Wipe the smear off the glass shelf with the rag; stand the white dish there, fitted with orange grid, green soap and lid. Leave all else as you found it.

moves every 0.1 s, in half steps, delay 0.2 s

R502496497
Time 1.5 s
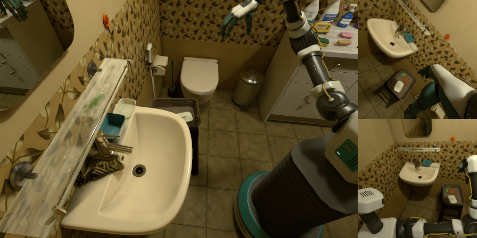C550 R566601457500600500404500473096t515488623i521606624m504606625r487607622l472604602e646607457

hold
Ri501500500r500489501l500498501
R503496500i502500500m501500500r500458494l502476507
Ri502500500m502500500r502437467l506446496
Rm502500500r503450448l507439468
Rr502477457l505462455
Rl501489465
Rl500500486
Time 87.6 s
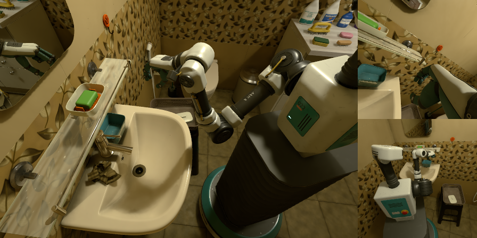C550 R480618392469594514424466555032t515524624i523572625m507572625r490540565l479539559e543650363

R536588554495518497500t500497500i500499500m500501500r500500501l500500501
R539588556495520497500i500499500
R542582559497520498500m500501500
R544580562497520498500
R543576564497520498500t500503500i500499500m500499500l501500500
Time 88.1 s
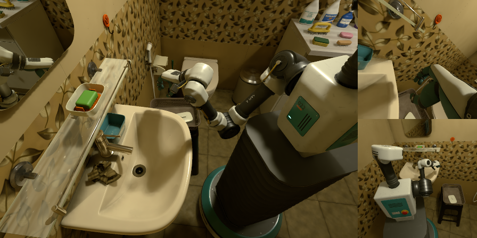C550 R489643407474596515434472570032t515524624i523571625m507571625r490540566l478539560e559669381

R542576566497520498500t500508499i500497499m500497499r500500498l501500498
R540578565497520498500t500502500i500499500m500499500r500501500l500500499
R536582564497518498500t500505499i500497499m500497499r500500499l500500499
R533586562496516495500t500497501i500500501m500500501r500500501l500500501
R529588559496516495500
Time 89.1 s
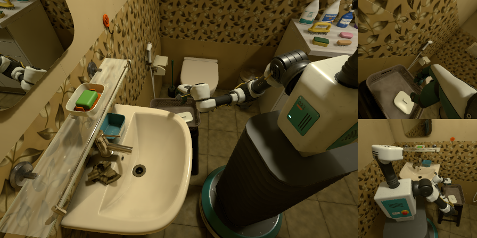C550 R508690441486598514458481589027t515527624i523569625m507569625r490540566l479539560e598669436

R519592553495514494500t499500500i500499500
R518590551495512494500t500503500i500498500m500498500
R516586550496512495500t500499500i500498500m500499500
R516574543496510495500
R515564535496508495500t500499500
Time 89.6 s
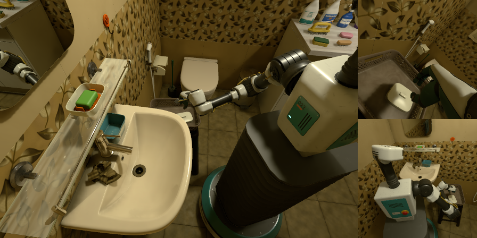C550 R513716456494599511468488594024t515528624i523567625m507567625r490540566l479539560e603664443

R508542523498506496500
R503518509
hold
hold
hold
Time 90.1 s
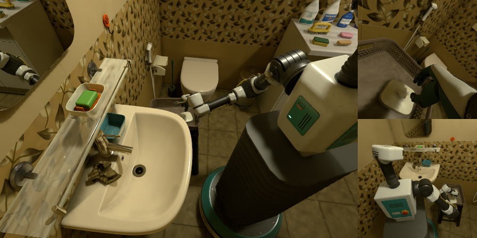C550 R516729463498600508473491596024t515527624i523567625m507567625r490540566l479539560e603665442

hold
R498496499
R497496498
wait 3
R497524493
R495548489
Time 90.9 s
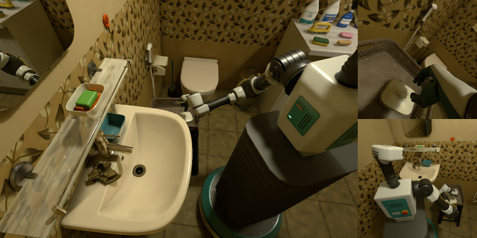C550 R515728462498600508473491596024t515527624i523567625m507567625r490540566l479539560e602665441

R497556491
R499552494
R500546497
R501538498
R501530498
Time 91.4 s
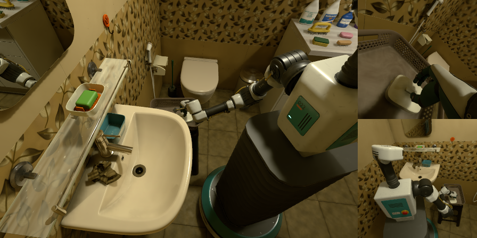C550 R514741461498600508473491596024t515527624i523567625m507567625r490540566l479539560e600671433

R501522498
R501510498
hold
Rt500504500i500496500m500495500
hold
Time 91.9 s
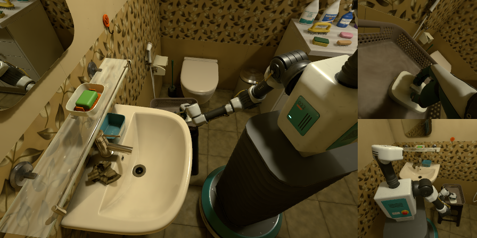C550 R514748461498600508473491596024t515527624i523567625m507567625r490540566l479539560e598673429

R502500501t500504500i500495500m500495500
Rt500504500i500495500m500499500
Ri500495500
R501500498t500504500i500501500m500501500
Rt500504500
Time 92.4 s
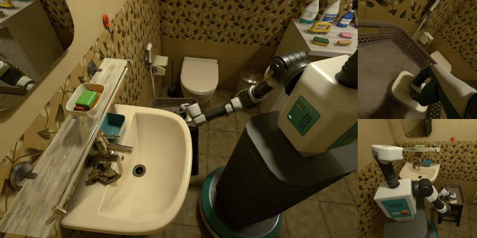C550 R514748461498600508473491596015t515532624i524562626m507562626r490540566l479539560e598673429

Rt500504500
Rt500499500i500498500m500499500
Rt500505498i499494498m500495498r500500499l500500499
Rt501511496i499491498m499492497r500500497l501500497
Rt501515495i499491497m499492497
Rr500500497l501501497
Ri499492497m500493497r500500497l501500497
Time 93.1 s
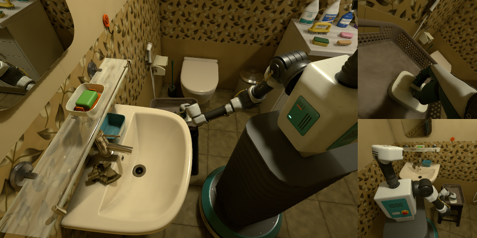C550 R514748461498600508473491596008t515537623i524560625m506561625r490540564l479539558e598673429

Rl500500498
Rr500500497l500500498
R501498498
R501492498r500501497l500501498
R500462500
R500428500
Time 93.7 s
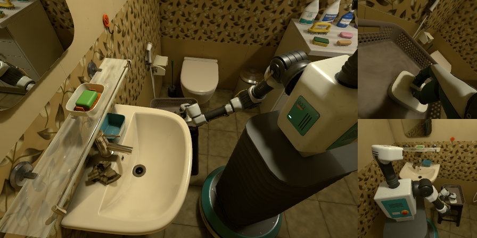C550 R514748461498600508473491596008t515537624i524560625m507561625r490540559l479540554e598673429

R496400495502498501500t502514495r499501498l500501499
R496392488500498503500
R490388476503496507500
R485392465504494508500r500502499l500501499
R479394456506492509500
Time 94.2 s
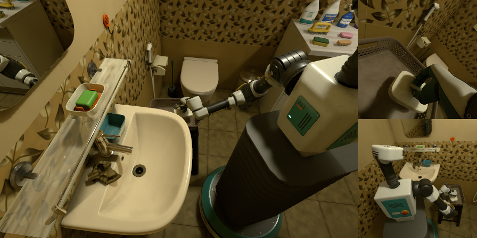C550 R514729460496600509473490596008t515537624i524560625m507560625r490542557l478541552e602667438

R477396452505490511500
R477398452505490511500
R477398452506490512500
R477400450505490513500
R475402448505490513500
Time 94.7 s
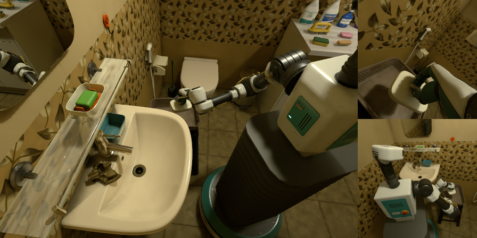C550 R509702449487598512467484593008t515537624i524560625m507560625r490543556l478542551e601664443

R475402448506488512500
R476400447505488511500
R477400445505488511500
R477402445506486509500
R478402444507486507500
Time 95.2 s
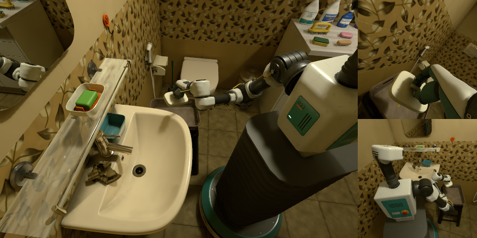C550 R502675436474595515460475588008t515537624i524560625m507560625r490543556l478542551e592670433

R478402441507484507500
R478404441508482506500
R478404441508482503500
R479404439506480502500
R480406437507478500500
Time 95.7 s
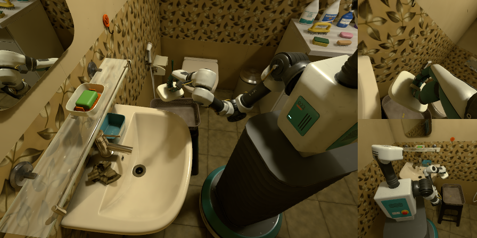C550 R495650422465592517450467580008t515537624i524560625m507560625r490543556l478542551e573675407

R480406435508476499500
R480406435509476497500
R477406438511476498500
R473406440510476500500
R470404442509478501500
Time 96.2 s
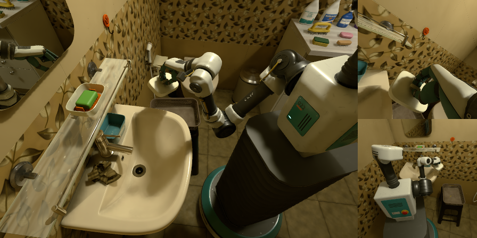C550 R489625405463592516435462566008t515537624i524560625m507560625r490543556l478542551e551663376

R467406446509480501500
R461406448510480502500
R454410451509480504500
R443418453507478500500
R431428452503478492500
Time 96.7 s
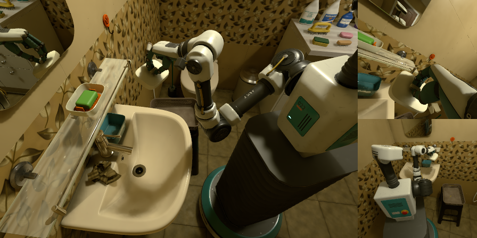C550 R479600390460590517424457548008t515537624i524560625m507560625r490543556l478542551e537641360

R418442453501478484500
R411458453499476477500
R418474460496478475500
R430486468496482475500
R444494476497486481500
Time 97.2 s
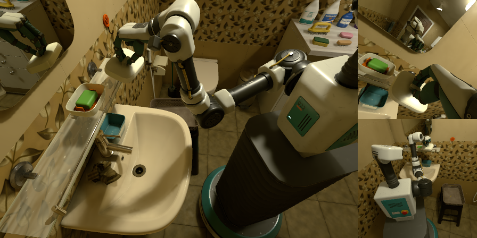C550 R459584377467594512411465530008t515537624i524560625m507560625r490543556l478542551e526619361

R459496481496490485500
R478498490496494492500t503515495
R495498497
hold
hold
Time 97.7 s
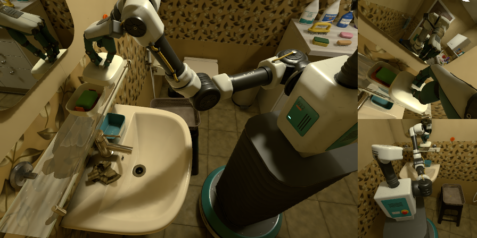C550 R446582371483598506404482520008t515537624i524560625m507560625r490543556l478542551e522604365

hold
hold
hold
R506498499
hold
hold
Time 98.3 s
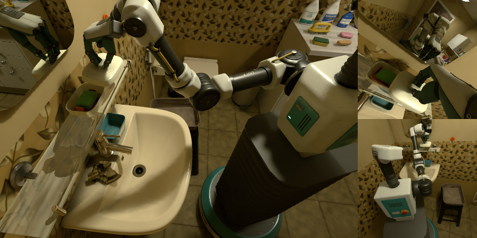C550 R446583371482598506404482519008t516537624i524560625m507560625r490543556l478542551e522605365

hold
R491496472502496501500
R480496445502494501500
R475496431500494500500
R474498433499492502500
R473500440499492502500
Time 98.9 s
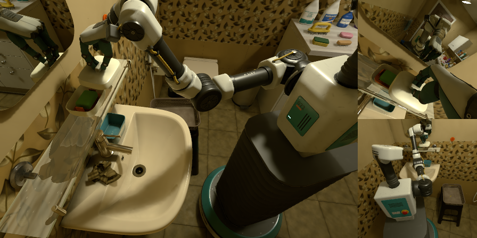C550 R444583366482598506403481517008t516537624i524560625m507560625r490543556l478542551e523603363

R477504450500494500500
R484514467498496499500
R491522482500498497500
R495524494
R500520497498500499500
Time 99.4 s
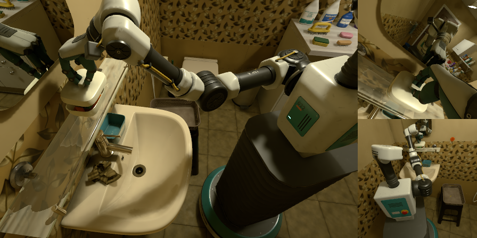C550 R437585352482598504402482512008t516537624i524560625m507560625r490543556l478542551e525597358

R500516500498500499500
R500512500501500496500
R498508499500500493500
R496506499499500492500
R497506500499500492500t502515494i498492497m499494498
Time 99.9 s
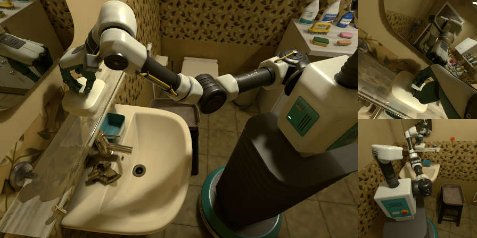C550 R435591351485599504402485512008t516537624i524560625m507560625r490543556l478542551e524600358

R500504500499500492500
hold
hold
hold
Rt501507498i499495499m500496499
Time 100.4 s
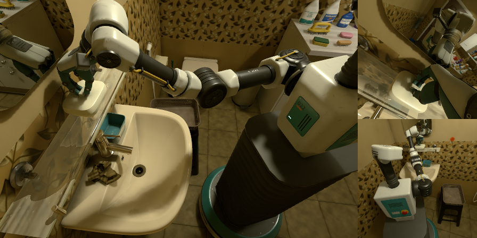C550 R435593351492600502401492512008t516538623i523561625m506561625r490543556l478542551e524595360

R504498498t501500500i500500501m500499500
Rt500498500i500502500m500502500
Rt500496500i500504500m500504500
Ri500504499
Ri500502500
R504494498502500501500i500499500
R508480499502500511500t500497501i500499500
R518464498502500521500t500494501i500501500m500501500r500499502l500499501
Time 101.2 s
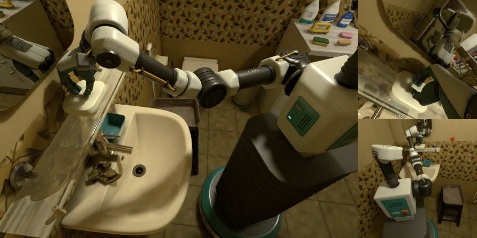C550 R435593351492600503401492512015t515535623i523565625m506565626r490543556l478542551e524595360

R537458499503500527500r500498504l500498504
R553458501504500525500t500493500i500504500m500504500r500497505l501497504
R562468509503500517500t500495500r500499506l501499505
R563476515500500510500t500494500i500505500m500505500
R563480517500500507500r500501503l500500503
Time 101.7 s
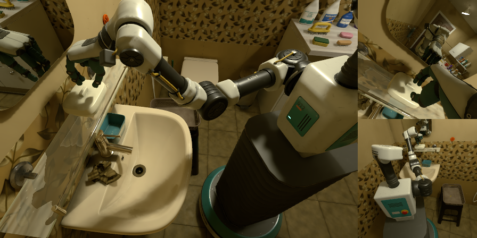C550 R442584352474596505404473511025t515527624i523567625m506568626r490541560l478539555e526605356

R565478516501500506500t500495500i500505500m500505500r500500502
R569478516501500508500t500496500r500500502l500500502
R572476519501500508500t500495500i500505500m500504500
R572478519501500508500r500499501l501500501
R567478520501500508500t500496500i500503500m500503500r500499501
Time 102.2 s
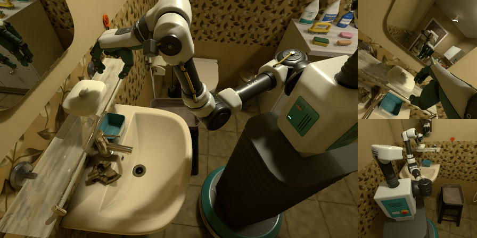C550 R459579357466594505407465511038t515520624i523574625m506574626r490541565l478539559e529612351

R558484518500500507500i500502500
R546486515499500504500
R529490508
hold
hold
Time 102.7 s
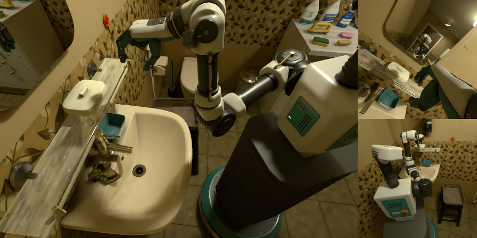C550 R473575362460591505409459511046t515516624i524577625m506578626r490540566l479539559e533615347

hold
hold
R504496498
R504494498
hold
hold
